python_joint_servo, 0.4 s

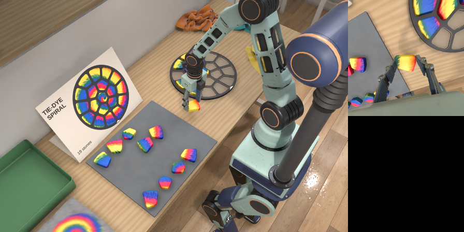R joints 17 27 14 127 -13 28 16, 408 -29 81, 0 1 -100, -15 -99 -1, 65. Torso joints 375. Base. Camera -95 760 1224, 36 -47 -80, -79 -61 0
arm.servo_j([0.293, 0.470, 0.240, 2.213, -0.219, 0.481, 0.272])
arm.gripper.move(0.065)
torso.move(0.375)
base.move(0.000, 0.000, 0.000)

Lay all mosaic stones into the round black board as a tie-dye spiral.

arm.servo_j([0.516, 0.563, 0.279, 2.041, -0.264, 0.571, -0.086])
arm.gripper.move(0.062)
